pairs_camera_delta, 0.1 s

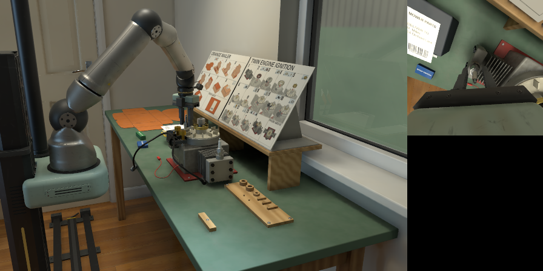R -74 -55 1580, 1 96 29, 80 17 -57, 33. Base. Camera 539, 0 -96 -29

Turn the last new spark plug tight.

position x=-1 y=+1 z=+1 rotation rx=+0.0 ry=-0.5 rz=-0.2 | base forward=+0 left=+0 turn_left=+0.0
